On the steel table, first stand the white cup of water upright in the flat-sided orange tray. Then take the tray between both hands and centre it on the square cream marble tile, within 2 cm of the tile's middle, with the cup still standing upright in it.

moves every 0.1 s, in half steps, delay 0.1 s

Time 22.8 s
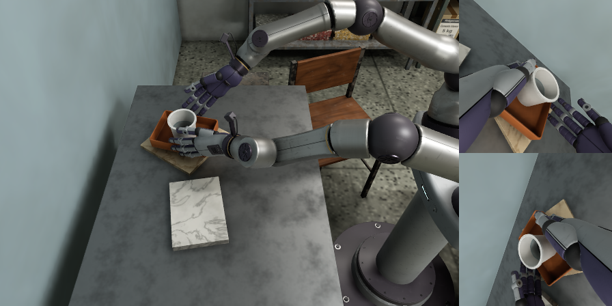C549 R475677444453516413450576542033t561614582i533659605m505669612r478660606 L480685437491525596589459519034t561386582i533341605m506330611r478341607

R497508488r501496505 L507506514m500512512
R499504488m500493507r501493508 L507502514m500512513
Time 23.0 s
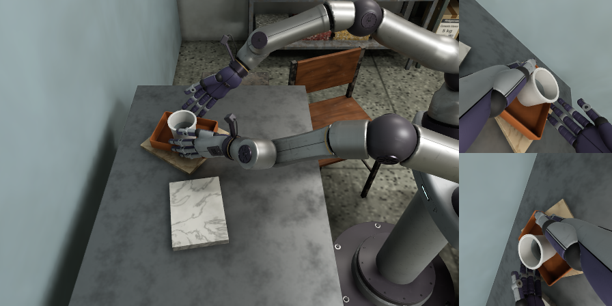C549 R475678444452516414450576542033t561614582i533659605m505670612r478660607 L480686437490524596589459519034t561386582i533341605m506330611r478341607

Rm500492508r501493508
Lm500512513
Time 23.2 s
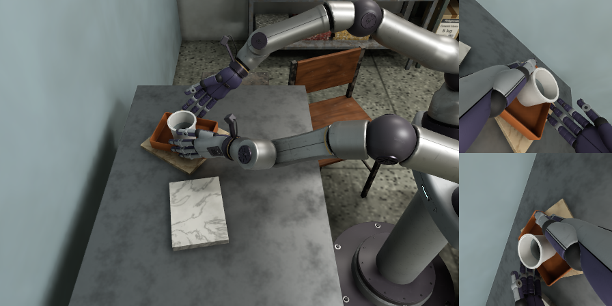C549 R475678444452516414450576542033t561614582i533659605m505670611r478660607 L480686437490524596589459519034t561386582i533341605m505330611r478341607

Rm500493507
Rr501493507
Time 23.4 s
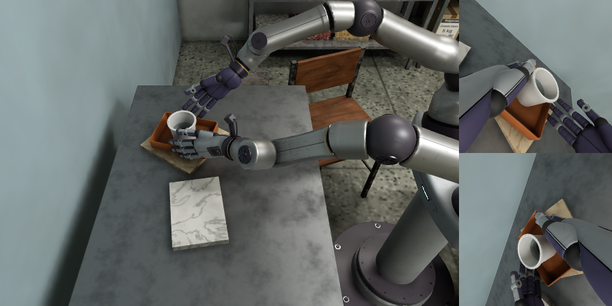C549 R475678444452516414450576542033t561614582i533659605m505669612r478659608 L480686437490525596589459519034t561386582i533341605m506330611r478340607

R500498491m500494506 L508498511m500512512r500502503
R500498496m500493507r501494506 L506498507504506500500
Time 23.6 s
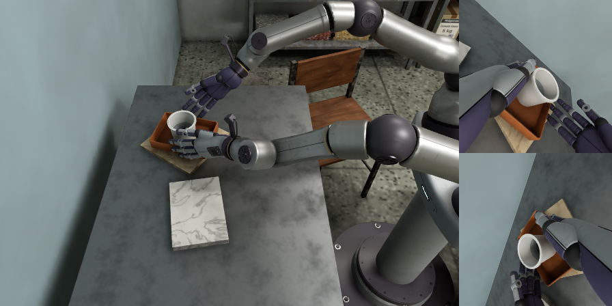C549 R475678444452516414450576542033t561614582i533659605m505669612r478659608 L480686437490525596589459519034t561386582i533341605m506330611r478340607

R499496502492498503500m500495506r500498502 L504496502m500512512
R499496506m500496505r500499501 L501496498504504500500r500501501
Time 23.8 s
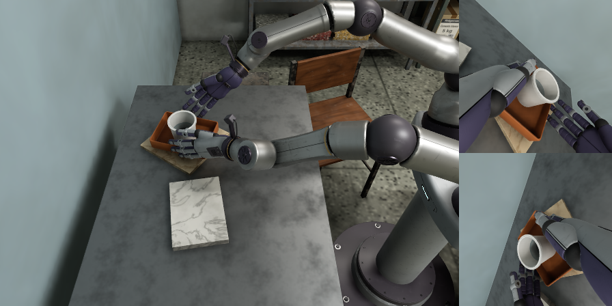C549 R475678444452516413450576541032t561614582i533659605m505668613r478658609 L479686436490524597589459519033t561386582i533341605m505331612r478341608

R499494511495500502500r500499500 L497496492504502502500
R497496516m500497503r500499500 L493496490m500508508r500498497
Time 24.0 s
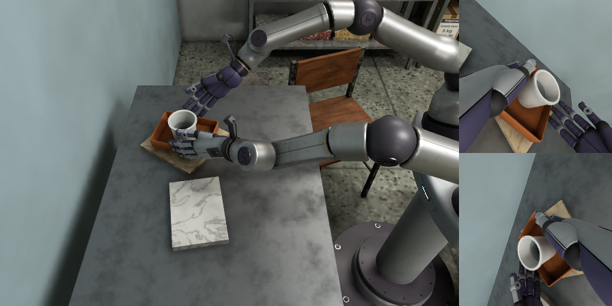C549 R475678446452514414450576541032t561614582i533659605m506667614r478658608 L479686435490523597589459519031t561386582i533341605m506336618r478342609

R498494519496502503500 L492494485502500501500m500507506
R500490524r500501499 L491492481502498501500m500506505r500498498
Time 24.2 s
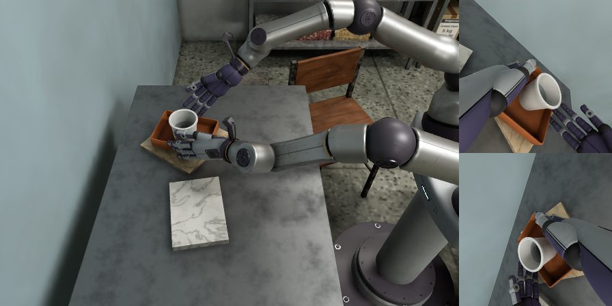C549 R475677447452514414450576540031t561614582i533659605m505666616r478657609 L478686435490523597590459519029t561386582i533341605m506340621r478341607

R511476525m500504496 L501478474m500493493r500499499
R524464524498500499500m500505495 L514464471m500488489
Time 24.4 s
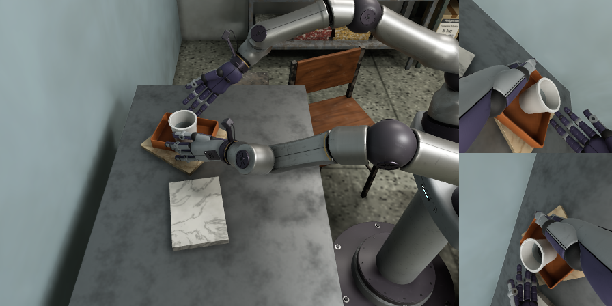C549 R475676450451513414449576540031t561614582i533659605m505665617r478658608 L478685432489522597589460519027t561386582i533341605m506343624r478340606

R539448520m500504495r500502499 L528446469m500488489
R547440522501500498500 L535438468
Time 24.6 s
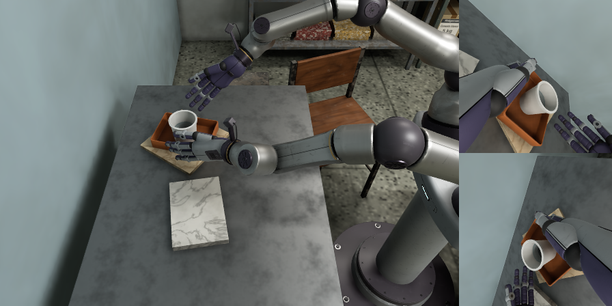C549 R479669453450512414450577540033t561614582i533659605m506669612r478659607 L481678428489522597589459519033t561386582i533341605m506332613r478340606

R548438520m500501499r500501499 L537436469
R543446516r500500499 L535444472m500499498
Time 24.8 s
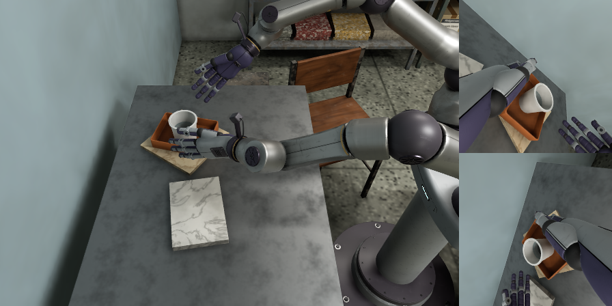C549 R483664455450513414450577540033t561614582i533659605m505669611r478660607 L484673425489522597589460519034t561386582i533341605m505330612r478340606

R533458513500498500500r500501498 L527458480m500499498
R521474507r500500499 L517474488
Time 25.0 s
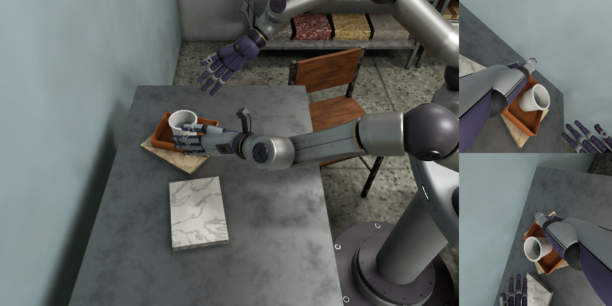C549 R488658457451513414450577540034t561614582i533659605m506670611r478661606 L488666422489522597589460519034t561386582i533341605m506329611r478340606

R511488505m500501499 L507488494
Rm500499500 L504496497500500500500
